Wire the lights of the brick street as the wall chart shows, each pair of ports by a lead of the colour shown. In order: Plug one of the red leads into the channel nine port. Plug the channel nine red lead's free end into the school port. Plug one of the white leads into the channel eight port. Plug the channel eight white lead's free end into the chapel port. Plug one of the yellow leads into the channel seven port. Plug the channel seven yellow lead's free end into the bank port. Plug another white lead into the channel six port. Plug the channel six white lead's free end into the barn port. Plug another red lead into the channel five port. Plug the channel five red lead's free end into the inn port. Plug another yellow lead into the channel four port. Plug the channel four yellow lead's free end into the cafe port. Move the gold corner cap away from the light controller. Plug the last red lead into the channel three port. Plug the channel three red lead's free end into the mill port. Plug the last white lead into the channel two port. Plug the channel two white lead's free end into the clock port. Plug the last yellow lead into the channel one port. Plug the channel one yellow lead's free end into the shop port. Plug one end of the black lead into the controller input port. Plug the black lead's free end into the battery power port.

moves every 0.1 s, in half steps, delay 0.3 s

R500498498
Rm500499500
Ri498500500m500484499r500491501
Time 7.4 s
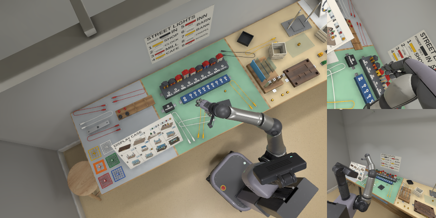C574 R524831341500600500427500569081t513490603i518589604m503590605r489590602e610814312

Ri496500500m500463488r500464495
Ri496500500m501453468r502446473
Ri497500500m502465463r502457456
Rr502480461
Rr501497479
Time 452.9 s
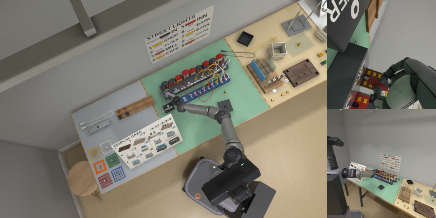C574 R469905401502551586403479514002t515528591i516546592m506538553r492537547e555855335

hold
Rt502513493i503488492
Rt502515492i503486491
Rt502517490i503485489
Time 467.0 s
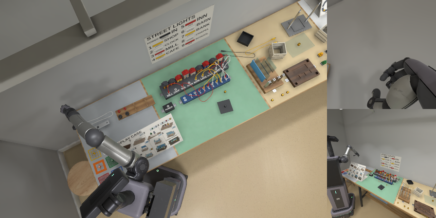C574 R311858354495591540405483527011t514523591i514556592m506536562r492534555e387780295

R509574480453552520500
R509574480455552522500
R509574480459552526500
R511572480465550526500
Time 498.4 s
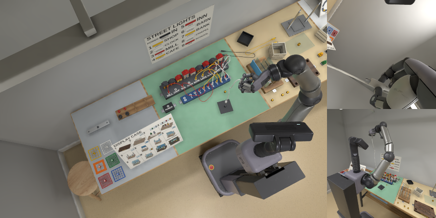C574 R551726341417541537460500408002t513528590i516546591m505538553r492536547e636765337

Rt503510495
hold
hold
hold
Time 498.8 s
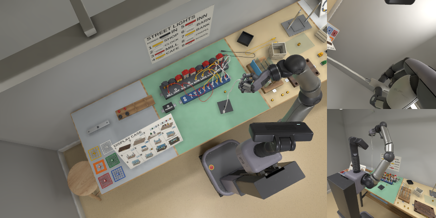C574 R551726341417541537460500408002t513528590i516546591m505538553r492536547e636765337

hold
hold
hold
hold
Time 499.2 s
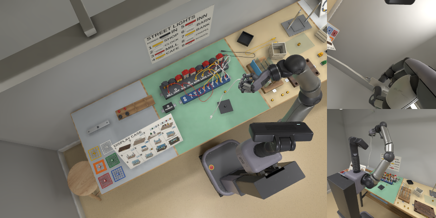C574 R551726341417541537460500408002t515528590i516546591m505538553r492536547e636765337

hold
hold
hold
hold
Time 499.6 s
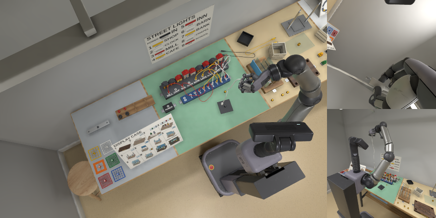C574 R551726341417541537460500408002t515528590i516546591m505538553r492536547e636765337

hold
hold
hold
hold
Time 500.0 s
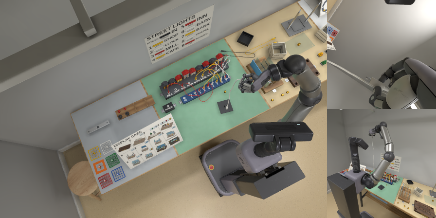C574 R551726341417541537460500408002t515528590i516546591m505538553r492536547e636765337

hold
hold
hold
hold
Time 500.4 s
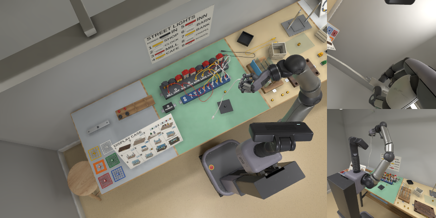C574 R551726341417541537460500408002t515528590i516546591m505538553r492536547e636765337

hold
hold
Rt500510495
hold
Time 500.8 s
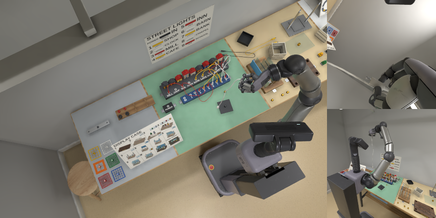C574 R551726341417541537460500408002t515528590i516546591m505538553r492536547e636765337

hold
hold
hold
hold
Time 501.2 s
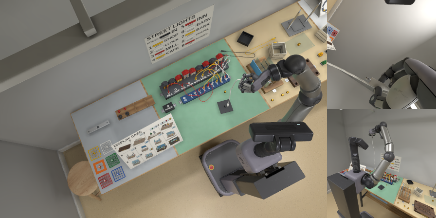C574 R551726341417541537460500408002t514528590i516546591m505538553r492536547e636765337

hold
hold
hold
hold
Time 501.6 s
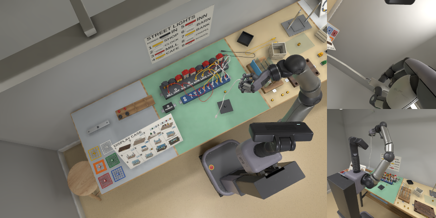C574 R551726341417541537460500408002t514528590i516546591m505538553r492536547e636765337

hold
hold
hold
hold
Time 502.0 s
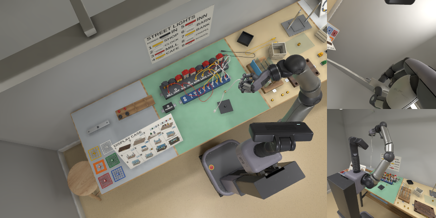C574 R551726341417541537460500408002t514528590i516546591m505538553r492536547e636765337

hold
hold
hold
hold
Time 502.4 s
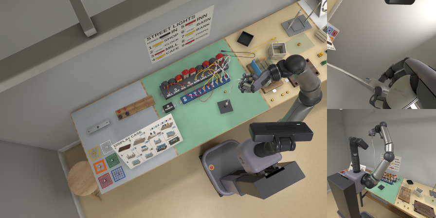C574 R551726341417541537460500408002t514528590i516546591m505538553r492536547e636765337

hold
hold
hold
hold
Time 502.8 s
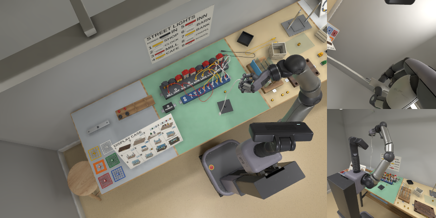C574 R551726341417541537460500408002t514528590i516546591m505538553r492536547e636765337

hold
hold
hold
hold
